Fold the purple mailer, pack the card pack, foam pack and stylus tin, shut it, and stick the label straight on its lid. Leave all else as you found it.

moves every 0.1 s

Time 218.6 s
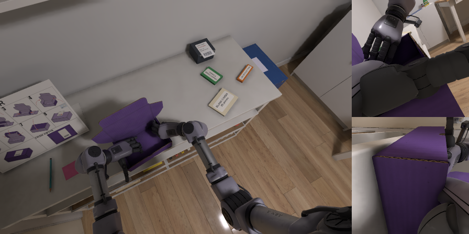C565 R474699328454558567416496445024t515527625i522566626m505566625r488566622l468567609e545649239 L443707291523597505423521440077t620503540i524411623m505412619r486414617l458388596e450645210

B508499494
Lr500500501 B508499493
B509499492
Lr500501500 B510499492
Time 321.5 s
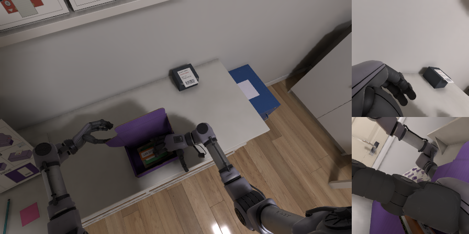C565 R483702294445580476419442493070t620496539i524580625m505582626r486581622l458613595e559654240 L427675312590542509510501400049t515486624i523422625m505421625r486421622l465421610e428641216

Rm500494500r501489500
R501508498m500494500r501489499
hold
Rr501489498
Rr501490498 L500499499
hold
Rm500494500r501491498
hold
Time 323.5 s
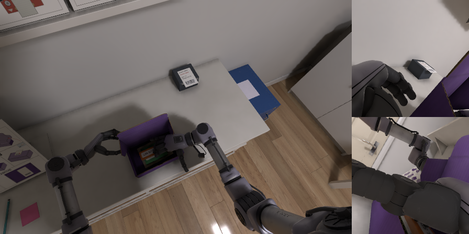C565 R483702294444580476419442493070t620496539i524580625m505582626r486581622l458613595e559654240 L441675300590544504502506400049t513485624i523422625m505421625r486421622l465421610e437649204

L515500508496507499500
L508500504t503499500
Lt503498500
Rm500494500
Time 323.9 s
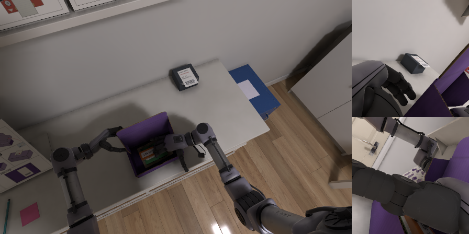C565 R483702294444580476419442493070t620496539i524580625m505582626r486580621l458613595e559654240 L446675302590543495494501400052t514488625i523422625m505421625r486421622l465421610e439648210

Lt503497500
Lt502499500
L503500502500501500500t501500500i500504500m500503500r500504500l501503500
L506500505500502500500t499500500i500505500m500505500r500505500l501504500
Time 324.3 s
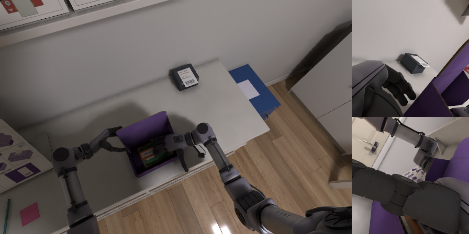C565 R483702294445580476419442493070t620496539i524580625m505582626r486581621l458613595e559654240 L446675302590543495494501400051t516487624i523422625m505421625r486421622l465421610e439647211

L507500507500503500500r500505500l501504500
Rr500495500 L507501507500504500500t500499500i500504500m500505500r500505500l501504500
L506501507500504500500i500504500m500504500r500505500l501504500
Rr501494501 L506500506500503500500i500504500m500504500r500505500l501504500
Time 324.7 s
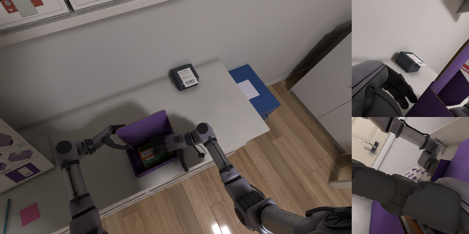C565 R483702294445580476419442493070t620496539i524580625m505583626r486581621l458613595e559654240 L448675305590543489488501401047t514490624i523428625m505428625r487429622l467427610e440646216

L504500504i500504500m500504500r500505500l501504500
L502500502500499500500i500504500m500504500r500505500l501505500
Rm500494500 L501500501500497500500t501498500i500504500m500504500r500505500l501505500
Rr501493499 L501501500500496500500i500504500m500504500r500505500l501505500
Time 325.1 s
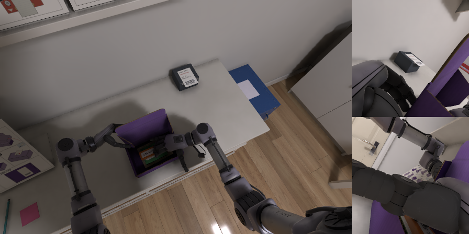C565 R483702294444580476419442493070t620496539i524580625m505583626r486581622l458613595e559654240 L449675307590543489488500401042t514490624i522433625m505433625r488435622l468433610e441645217

L501501499500495500500i500504500m500504500r500505500l501505500
Rr501493498 L500500499500493500500i500504500m500504500r500505500l501506500
L500501499500492500500i500504500m500504500r500505500l501506500
L500501499500492500500i500504500m500504500r500505500l501506500
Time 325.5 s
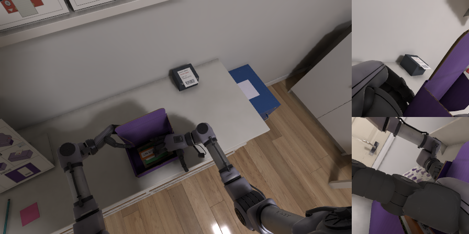C565 R483702294444580476419442493070t620496539i524580625m505582626r486580621l458613595e559654240 L449675307590543497497500400037t515491624i522438625m505438625r488441622l469440610e443647213

L501501499500491499500i500505500m500505500r500505500l501506500
Rr500495500 L501500499500491500500i500505500m500505500r500505500l501506500
L501500499500491500500i500505500m500505500r500505500
Rr500495501 L501500499500492500500i500499500m500505500
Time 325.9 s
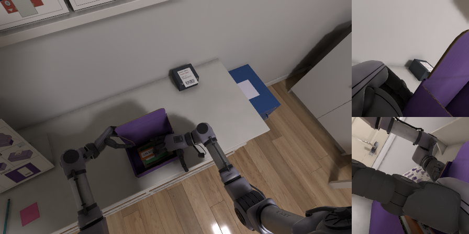C565 R483702294445580476419442493070t620496539i524580625m505583626r486580621l458613595e559654240 L449675307590543509509500400032t514490624i521443626m505444625r489447622l471447610e446650207

L501501499500492500500m500505500
Rr500495501 L501501499500491499500t501486499i500506498m500501499r500502500l500502500
L502501499500491499500t502472496i499513496m500503497
Rm500494500 L501500499500492500500t503462491i499518493m500506496
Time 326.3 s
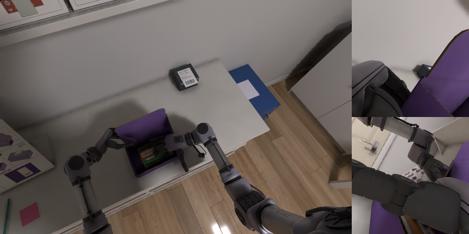C565 R483702294444580476419442493071t620496539i524580625m505583626r486581622l458613595e559654240 L449675308588542520522500402019t515481624i521447624m505447624r489449622l471449610e451652203

L500500499500493500500t503469491i499516493m500509495r501507497
Rr501494499 L500500498500494500500t502478492i498520491m500510497r500505498l500501500
Rm500494500r501493499 L500500499500496500500t501486496i498518493m500508498r500504498l501503500
Rr501493498 L500500499m500508498
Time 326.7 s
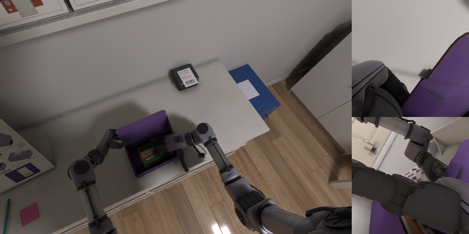C565 R483702294444580476419442493071t620496539i524580625m505583626r486581622l458613595e559654240 L449675308586542527530500405003t515470623i520452624m505452624r489452621l471450610e454653200

Li499514494m500506498r500502499
hold
Rt500499504i500505500m500497500r500499500l500498501 Lm500505497r500501500
R501504498t485490535m500499499r500501501l503487509
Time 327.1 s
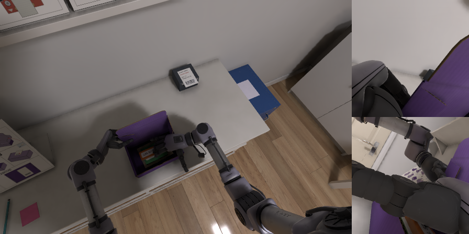C565 R483702294445580476419442493071t620496540i524581625m505583626r486580621l458612596e559654240 L449675308586542527530500405003t515471623i520453624m505453624r489452621l472452610e454653200

R501499498t461487561r500500501l503485510
R502490496t431492567i500502500m500499499r500500501l503485509 L501502499t502480493i499515492m500506496r500502499
R503480493t411513549l502491505 Lt502483495i499513494m500506497
R505472489t433516524l501493503 Lt502482494
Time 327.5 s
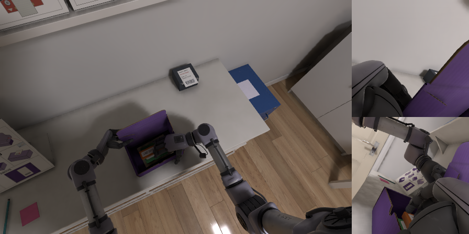C565 R484696292447581476417444494078t536491622i524586625m505583625r486581622l462594607e560654237 L449675308586542527530500405003t515471623i520453624m505453624r489453621l472452610e454653200

R507465486t464515507l501493503 L500503499501500500500t502478493i499515493m500507496
R516466488t489509501l502493502 Lt503475491i499517491m500508495
R528472495t497506500l501497501 L501503499t503473490
R540483505t499505500l500499500 Lt503469489i498520490m500511495
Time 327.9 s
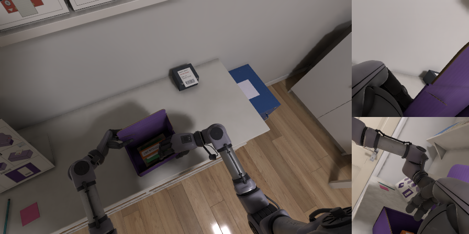C565 R493682289447581476417444494066t515504624i524586625m505583625r486581622l464585610e568654231 L449675308586542528530502405003t515471623i520454624m505453624r489453621l472452610e454653199

R547492513t500505500l500501499 L501504499500500501500
R551498518i500498500m500502500r500504500
R551499519i500499500m500503500r500505500l500499500
R548499517i500501500l499503499 L502505498t503469488i498518490r500502499
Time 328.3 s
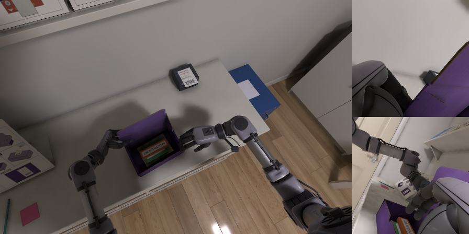C565 R515681296447581476417444494063t515507625i524585625m505585625r486585622l465581611e595647241 L449675308586542529530502405002t515472624i520454624m505454624r489454621l472452610e454653199

R542499515i500501500
R528497511498501501500 L503506496503500502500
R509493505496504503500 L504507493507500504500
R496490502495507505500 L505507489511500506500t502469488m500511494
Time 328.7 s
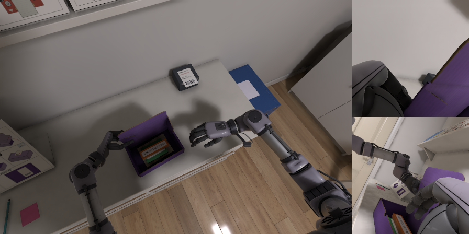C565 R524679300444579475419442497063t515508624i524586625m505586625r486586622l465582611e608639247 L450675307585543531530508405002t515472624i520454624m505454624r489454620l472452610e455653197

R493487501493509506500 L506508487513500507500
R493486501493509507500 L507510487514500507500
R492486502493509507500 L506511487514500507500m500512492
R492486502492509507500 L506511487514500508500t503468487i499517491m500509495
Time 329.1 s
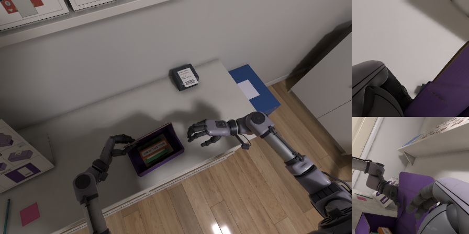C565 R520672302432569475426434517063t515508625i524586625m505586625r486586622l465582611e611637245 L452676302580544542528534410002t516471624i520454624m505454624r489454620l472452610e456654190

R492485502492510507500 L505511487515500508500
R492485502493510507500 L505512488515501507500
R492485501493510508500 L505513489515501508500
R492485502493509508500 L504513490514500508500
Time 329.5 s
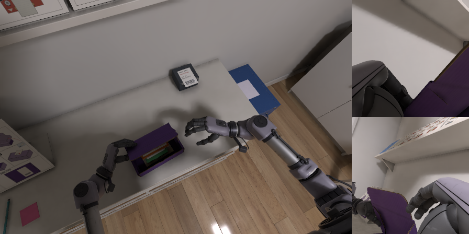C565 R516665303423560478436430533063t515508625i524586625m505586625r486586622l465582611e613636243 L454678299576542550523555420002t516470624i520453625m505453625r489454621l472452610e454654184

R492486502493509507500 L503513490514500507500
R491486502493509507500 L503513491514500507500
R491485502493510507500 L502513491515500508500
R492486501493509507500 L502513492514500507500
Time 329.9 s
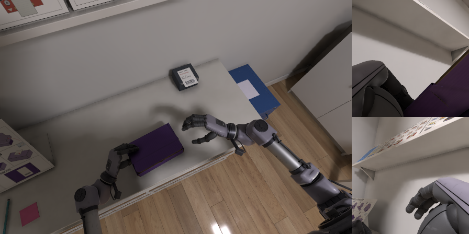C565 R512658304414548485451429550063t515508625i524586625m505586625r486586622l465582611e614636240 L456682295571537560515576436003t515470624i520453624m505453625r489453621l472452610e452654182

R493488501494508506500 L501511494512500506500
R495492501496505504500 L500508496508500504500
R498497500 L499505498
hold
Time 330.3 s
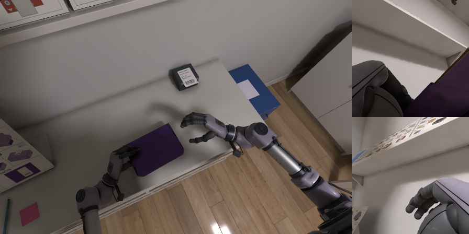C565 R510655304411543488458429556063t515508625i524586625m505586625r486586622l465582611e614636237 L456684294569534564511582445003t515470624i520453624m505452625r489452621l472452610e450654184

hold
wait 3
R499501500
hold
hold
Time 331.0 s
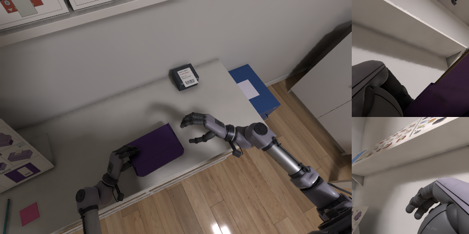C565 R510655304411543487458429556063t515508625i524586625m505586625r486586622l465582611e614637237 L456684294569534564511582445003t515470624i520453624m505452625r489452621l472452610e450654184

R497500498
R485500492
R472500486501500501500 Lt505469487r500504498
R465500482502501501500
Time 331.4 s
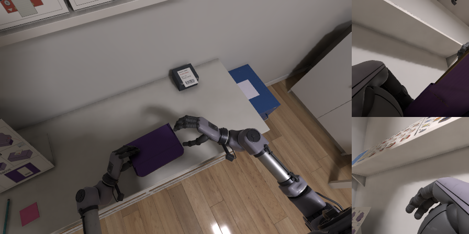C565 R504655301411543488458428556063t515508625i524586625m505586625r486586622l465582611e606642231 L456684294569534564511582445003t515470624i520453624m505452625r489452621l472452610e450654184

R464500479
R464500478502500501500 L499503499
R464500478503500501500
R463500478503500501500
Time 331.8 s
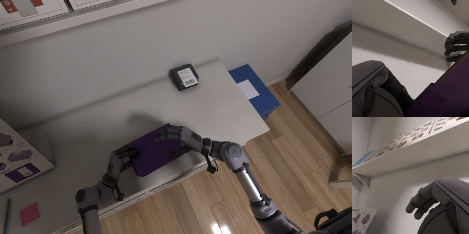C565 R486655291410542490460425553063t515508625i524586625m505586625r486586622l465582611e580651215 L456684294569534564511582445003t515470624i520453624m505452625r489452621l472452610e450654184

R465501479502500501500
R478506481
R491511483501500500500
R500516485
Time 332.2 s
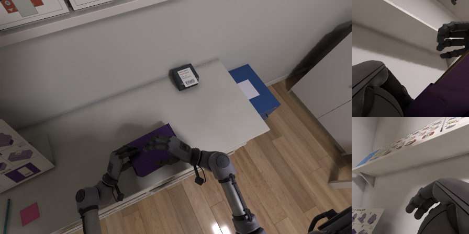C565 R477658283409541491460424552063t515508625i524586625m505586625r486586622l465582611e562650203 L456684294569534564511582445003t515470624i520453624m505452625r489452621l472452610e450654184

R502517487
R504518490
R504520492501499501500
R503521496502499501500
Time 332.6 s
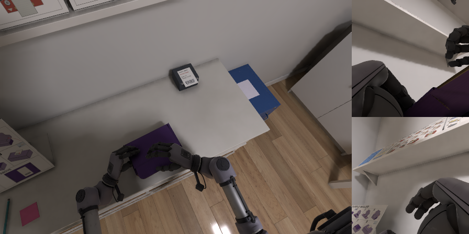C565 R479666279409541491461423550060t516511625i524586625m505586625r486586622l465582611e566649202 L456685294569534564511582444003t515472624i520455624m505453625r489452621l472452610e450654184

R500521500502500500500t499497500 Li499515492
R497520505 Lt506467486i499514493l500502499
R495518510t497494499 Lt507466486i499512494m500509495l500502499
R493516514t496493499 Li499510495l500502499
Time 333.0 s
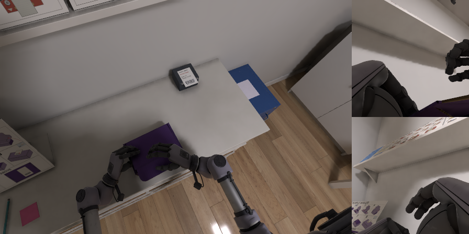C565 R477674282409541492461423550058t519513624i524586625m505586625r486586622l465582611e567651206 L456685294569534564511582445003t513474624i520458622m505454625r489451621l471451610e450654184

R492513517498500499500t495491499 Lt509464486i499508496
R491511519495500498500t494490500
R491509518495500497500t493488500 L500498500499500499500i500505497m500507496l500504498
R494506512497500497500t491487500 Lt511463485i500504498
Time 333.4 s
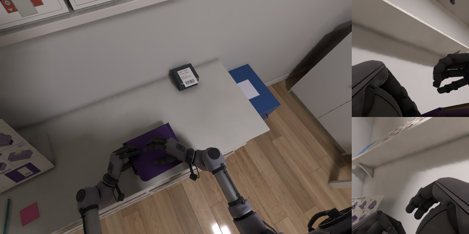C565 R474676289410542488459427555058t521513624i524586625m505586625r486586622l465582611e563653213 L456685294568534565510583445004t512476624i520460622m505454625r489451621l471450610e450654184

Rt489486499 Ll500505498
Rt487485499 Lt512462485l500503499
Rt486485498 Ll500503499
R500504500t485485498 Lt513462485i500503499l499503499
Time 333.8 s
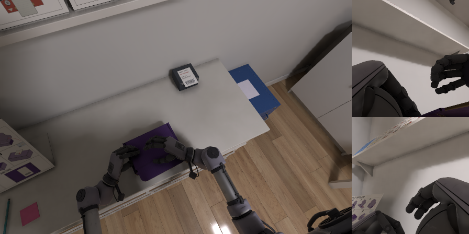C565 R474676289410543488458428556059t520511625i524586625m505586625r486586622l465582611e562653214 L456685294568534565510583445004t512476624i520460622m505454625r489451621l471449610e450654185

R502500496503500501500t485484497 Ll499503499
R505495492505499501500t484484497 Ll499503499
R508493489505499501500t487483497 L499498499r500506497l499503499
R509493488504499502500 Li500502499l499503499
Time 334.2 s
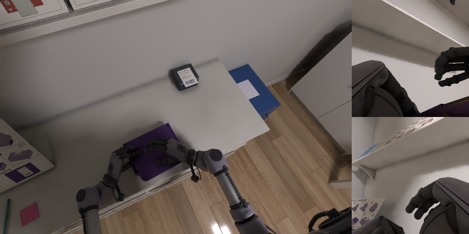C565 R476673286410542489459425552062t507509624i524586625m505586625r486586622l465582611e564652211 L456685294568534565511583445004t514476625i520459622m505454625r489451621l471450609e450654184

R509496485504499502500t496484498 Ll499502499
R508500484503499501500 Lt512462484l499502499
R507506485502499501500t500488498 Ll499502499
R506512489502500501500t502490498 Ll499501500
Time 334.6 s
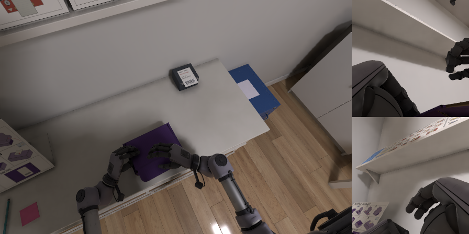C565 R479673280409540491460422548064t506507623i524586625m505586625r486586622l464583611e568651207 L456685294568534565511583445004t514476624i520459622m505454625r489451621l471449609e450654184

R505517492503500501500t503490498 Li500501499l499501500
R502520495503500501500t505490499 Ll499502499
R500521499502500501500t505490499 Lt513461484l499503499
R499520502501499501500t504490499 Ll499503499
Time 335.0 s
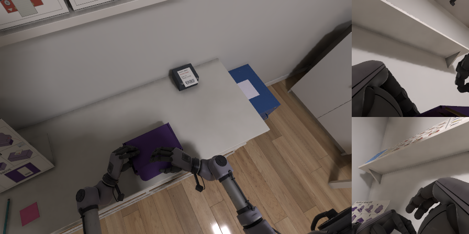C565 R480680279408539492462419545063t516507623i524586625m505586625r486586622l464583611e570651208 L456685294568534565511583446004t514475624i520460622m505454625r489451621l471449609e449654184

R497519505502499501500t501490499l500499500 Li500500501l499502499
R496516508502500501500l499503499 Lt513462484l499502499
R497510506t497493499 Li500503499m500508496l499501500
Rt498503501l499505498 Lt510464484i499508496m500510494r500506497l499499501
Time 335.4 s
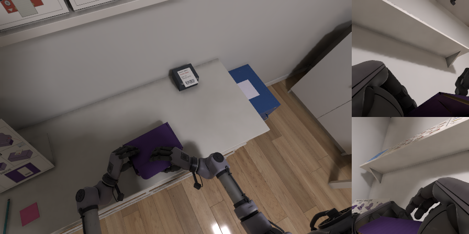C565 R479685281408538493462418543072t515498622i524586625m505586625r486586622l464583611e569652214 L456684294568534565511583445004t516473624i520455624m505453625r489451621l471450609e449654184

Rt499508502l499504498
Rt500508502l499504498
R500501499t500505501l499504498 Li499507497l500501500
R505501493499498501500l499504497
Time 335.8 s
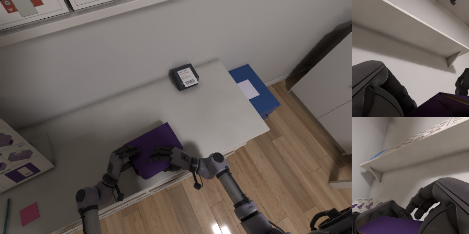C565 R479685281408539493462418543064t515507624i524586625m505586625r486586622l464585610e569652214 L456684294568534565511583445003t516473624i520456624m505453625r489452621l471450609e449654184

R511499487499496501500l499504497
R515497485498496500500
R514493486497496500500l499502498
R509484491497498500500r500496499l499504498 Lm500509495l500501500
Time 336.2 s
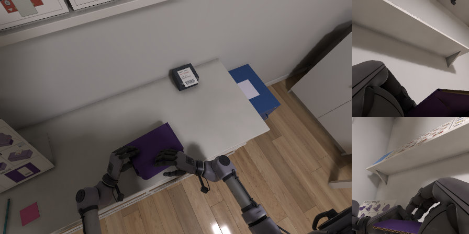C565 R484682275409539487459419542064t515507624i524586625m505586625r486588622l463591606e574651210 L456684294569534564511583445003t517472624i520455624m505453625r489453620l471450609e449654184

R503475497497499500500r500496499l501497501
R498472503497499499500r500499500l501496502
R496474508498500499500l501495503 Lt507467485i499511495m500511494l500501500
R493478512498500500500l500498502
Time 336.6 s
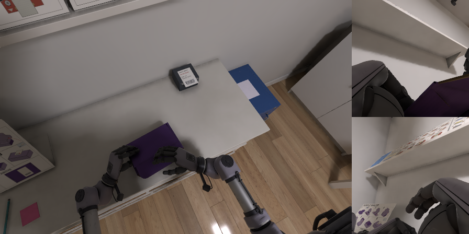C565 R484671276410540485458421545064t515507624i524586625m505586625r486586622l463587609e575650207 L456684294569534564511583445003t518471624i520453624m505453625r489453620l472451609e449654184

R492482514499500500500l500498501
R495490510 Lt506467485l500501499
Rt500502500
hold
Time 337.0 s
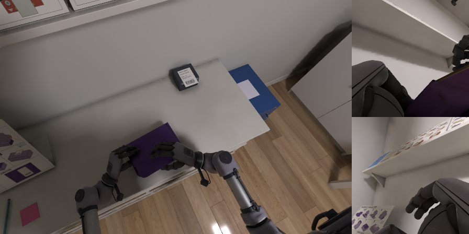C565 R482668280410540485458422545065t515506624i524586625m505586625r486586622l464586609e572651209 L455683294569533565511583445002t518470624i520453625m505452625r489453620l472453608e449654184

Rt500503501
Li499513494l499499501
hold
hold
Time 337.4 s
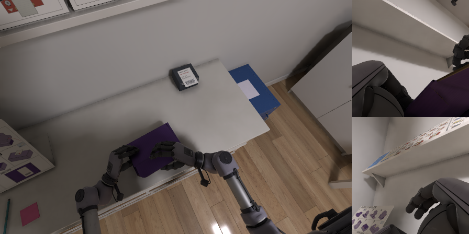C565 R482668280410540485458422545064t515507625i524586625m505586625r486586622l464586609e572651209 L455683294569533565511583445002t518470624i520453625m505453625r489453620l472451609e449654184

hold
Lt505468486l500501500
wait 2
R505493493498500499500t499502499 Lt505468486m500512493l500502499
R508487489
R503486496498499499500
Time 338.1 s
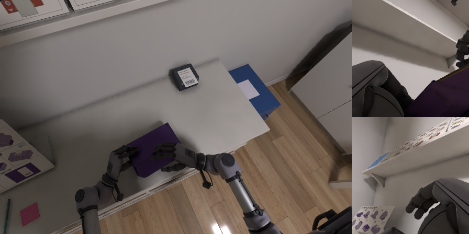C565 R483665277410541484457423547062t514509624i524586625m505586625r486586622l464586609e574650205 L456684294569533564511583445002t517470624i520453624m505453625r489453620l472454608e449654184

R495488509498499499500t500499500
R490495517 L501503500t505468486l499499500
R490505517
R495512509501500500500t501499500
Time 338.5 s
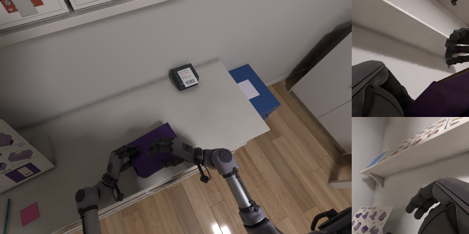C565 R480663283410541483456424548063t514508624i524586625m505586625r486586622l464586609e570651210 L456684294569533565511583445002t517470624i520453624m505453625r489453620l472453608e450654184

R501516500502501501500
R504517495502501501500 Lt504468486r500504498l499499501
R503517495502500501500
R502517497502500501500 Li499511495
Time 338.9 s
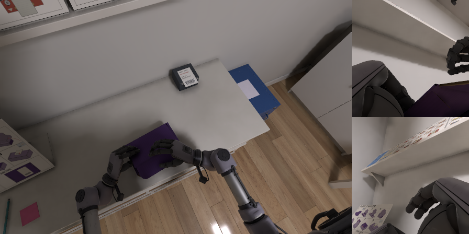C565 R481670282410540484457422546061t516510624i524586625m505586625r486586622l464586609e571652211 L456684294569534564511583445003t517471624i520454624m505453625r489453620l472452609e450654184

R501518498502500501500
R500519500t499496500 Ll500501499
R499519501502500501500t498494500
R498517503 Li499508496
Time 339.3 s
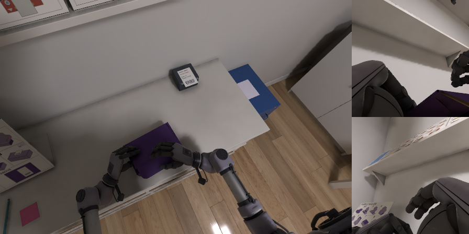C565 R481677282409539486459420544059t517512624i524586625m505586625r486586622l464586609e571652214 L456685294568534564511583445003t515472624i520455624m505453625r489452621l472452608e450654184

R497516505502500501500t497492500
R498511504t496491500 Lt506465485i499507497m500511494l499499500
Rt495491500
Rt495493500
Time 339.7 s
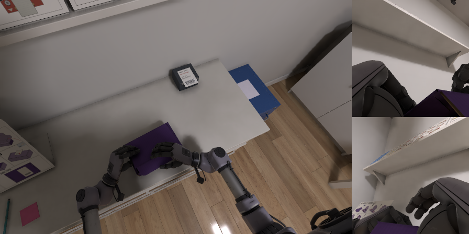C565 R480681283409538486460419543063t517508624i524586625m505586625r486586622l464586609e571653217 L456684294568534565511583445003t515472624i520455624m505453625r489452621l472452608e450654184

Rt495495500
Rt495497500
Rt495498499
Rt496499499
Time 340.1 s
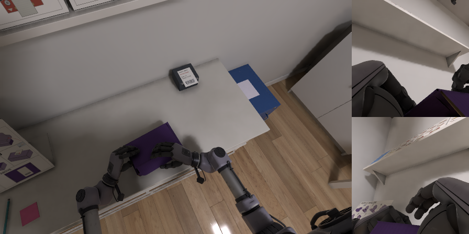C565 R480682283409538486460419543066t515505625i524586625m505586625r486586622l464586609e571653217 L456685294569534564511583445003t515472624i520455624m505453625r489452620l471451608e450654184

Rt496500499
R499500501
R498496502t497500500
R498491504500500499500t497500500
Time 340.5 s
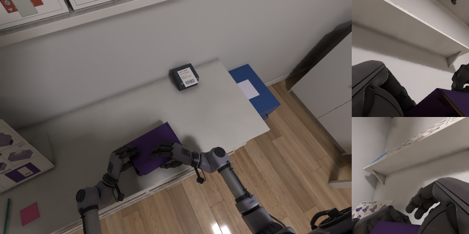C565 R480681283409538486460419543066t514505624i524586625m505586625r486586622l464586609e570653217 L456684294568534565511583445003t516472624i520455624m505453625r489453620l471451608e450654184

R497490506499500499500t497501500
R495491508499500499500t498503500
R493493510499500499500t498505500
R493495511498500499500t498507500 Li499511495m500512492l499499500
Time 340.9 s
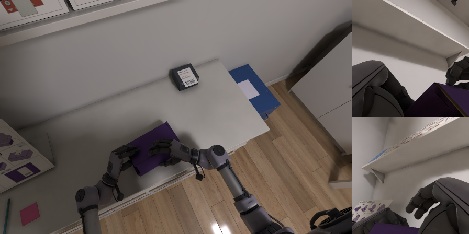C565 R479678285410540485458421544070t514501624i524586625m505586625r486586622l464586609e569653218 L456684294569533565511583445002t516470624i520453624m505453626r489453620l471451608e450654184

R493497512497500499500t499509500
R493497512497500499500t499511500
R492498512497500498500t499513500 Lt504469486i499514494m500514492l499499500
R491498512496500499500t500514500
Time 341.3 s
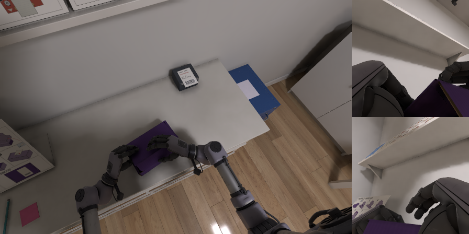C565 R476678290411543483454425548071t512500624i524586625m505586625r486586622l464586609e566654221 L455683295568533565512583445002t517469623i521451625m505452625r489453620l471450608e449654184

R492498508t502516500
R494498503498500502500t504518500
Rt505519500 Li499515493r500502499l499499500
Rt505521500
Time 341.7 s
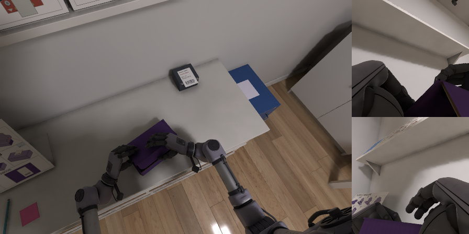C565 R476678292412545483453427549071t511500624i524586625m505586625r486586622l464586609e565654221 L455683295568533565512583445002t517469623i521452625m505452625r489454620l471449608e449654184

R496497500498499503500t506522500
R500497498498496503500t507524499
R504496495498493504500t507525499 Ll499499501
R507494494499492504500t507525499
